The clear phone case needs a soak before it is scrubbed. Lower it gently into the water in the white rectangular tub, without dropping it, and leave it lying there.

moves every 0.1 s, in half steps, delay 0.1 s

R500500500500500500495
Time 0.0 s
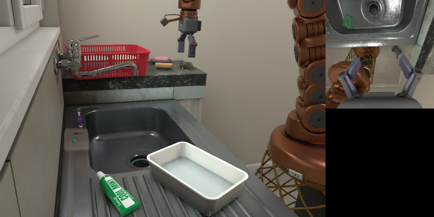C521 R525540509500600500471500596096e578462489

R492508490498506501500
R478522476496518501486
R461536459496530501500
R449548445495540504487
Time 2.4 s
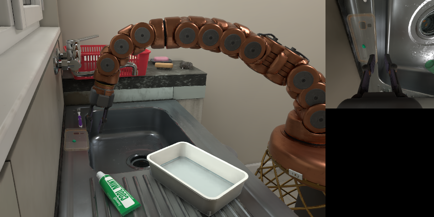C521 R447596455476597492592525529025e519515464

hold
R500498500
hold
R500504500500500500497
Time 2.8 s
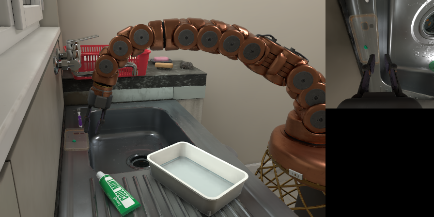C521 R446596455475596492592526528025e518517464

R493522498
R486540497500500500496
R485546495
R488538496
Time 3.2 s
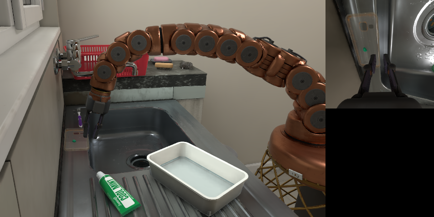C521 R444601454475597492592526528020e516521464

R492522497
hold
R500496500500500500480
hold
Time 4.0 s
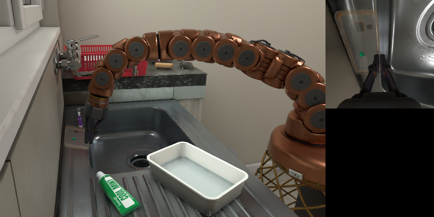C521 R443605454475597492593526528002e514525464

R506480500
R515458499
R523442493
R531444486
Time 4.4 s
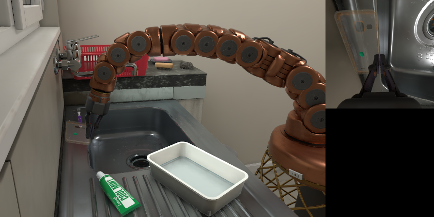C521 R444599454475596492592526528001e516521463

R528452485
R521464488
R510484494
hold
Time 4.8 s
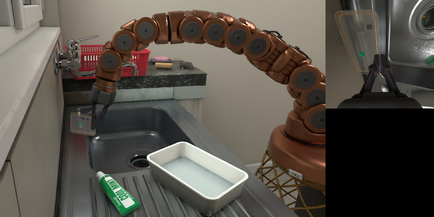C521 R450591451475597492592526528001e522511460

hold
R521496488502496499500
R546488474503492497500
R568480461505486492500
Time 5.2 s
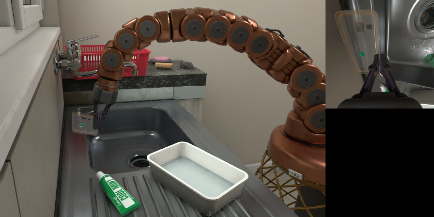C521 R453590449476597492592525530001e523509459

R580480452506484489500
R589476447506482489500
R592476445506480487500
R591474446506480487500
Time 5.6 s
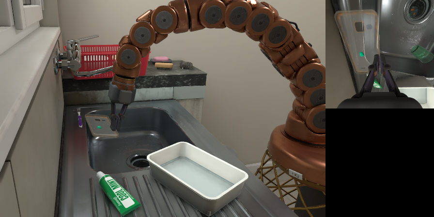C521 R470585439482598494589519541001e533499449

R592478445506480487500
R592476443506480487500e559468443
R592478443506482487500e559472443
R592480443505482490500e562474444
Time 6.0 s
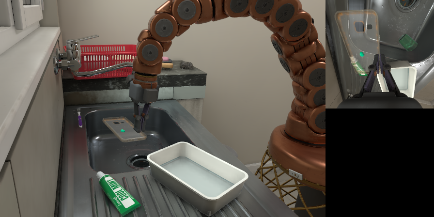C521 R490581427491600497583510554001e546490438

R592486443505484490500
R594494444505486490500
R594502444503488490500
R594510442502490493500
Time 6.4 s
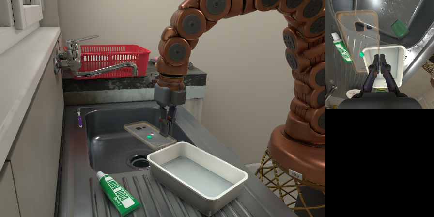C521 R509578416496600499577503563001e560485426

R594516442502494495500
R588522445
R578526453501498497500
R561520464
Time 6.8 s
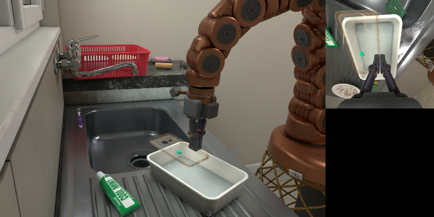C521 R528582404499600500575501566001e574484415

R544514475
R520506486
hold
R500500500
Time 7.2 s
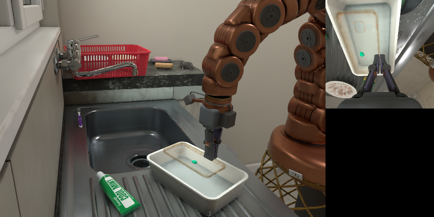C521 R535585400499600501575500566001e582485410

hold
R500500500
R500510500
R502528499
R503546501
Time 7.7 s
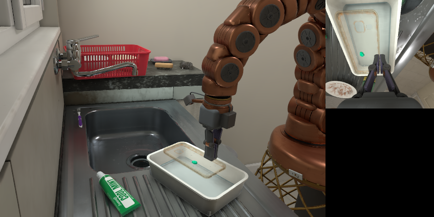C521 R536585400500600500575500566001e581485410

R503554501
R503550503
R503540501
R500532500
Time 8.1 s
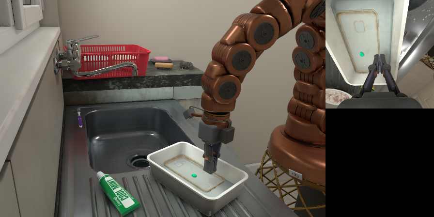C521 R536596400500600501575500566001e578490408

R500526500
R500522500
R500518500
R500514500
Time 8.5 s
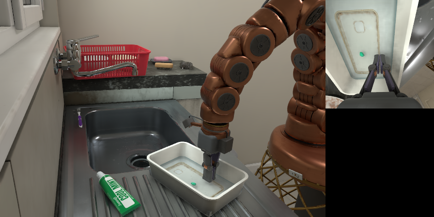C521 R536602400500600501575500566001e575494407

hold
R500502500500500500500
hold
hold
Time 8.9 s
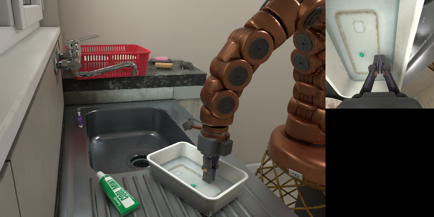C521 R536603400500600500574500567001e574495407

R501502502500500500512
hold
hold
hold
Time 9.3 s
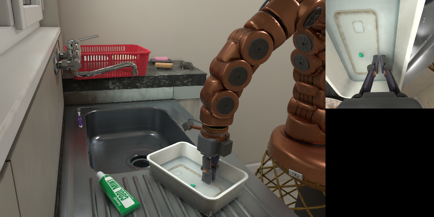C521 R536604400500600500574500567010e574495407

hold
hold
R500490500
R500470500
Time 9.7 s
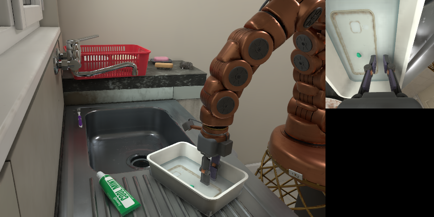C521 R536604400500600500574500567018e574495407

R500444500
R500424500
R500410500500500500534
R498402501
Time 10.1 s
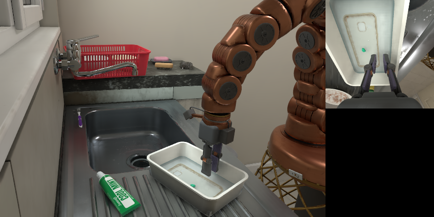C521 R536593400499600500574500567018e579489409

R500404500501500497540
R500416500501500497540
R497434499500500500540
R499452503502500499540
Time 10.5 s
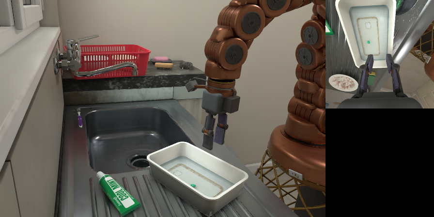C521 R536573400499600500574501567039e586479413

R498472501501500497540
R500488500499500498540
hold
hold
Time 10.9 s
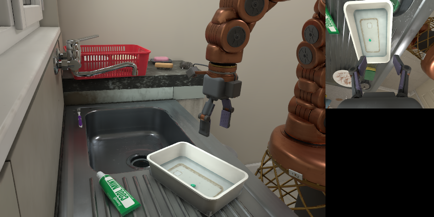C521 R536566400500600500575500567074e587476414

hold
hold
hold
hold
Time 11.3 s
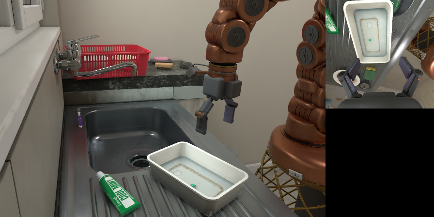C521 R536566400500600500575500567096e587476414

hold
hold
hold
hold
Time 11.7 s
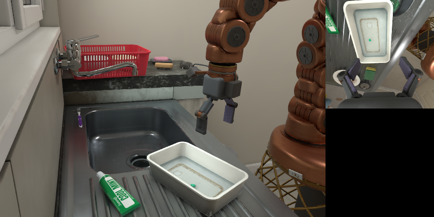C521 R536566400500600500575500567096e587476414

hold
hold
hold
hold
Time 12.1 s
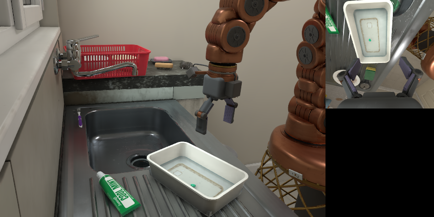C521 R536566400500600500575500567096e587476414

hold
hold
hold
hold
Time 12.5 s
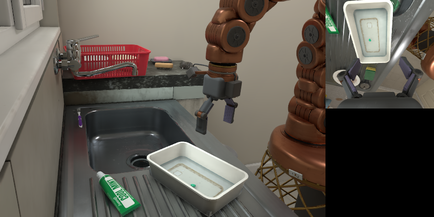C521 R536566400500600500575500567096e587476414

done
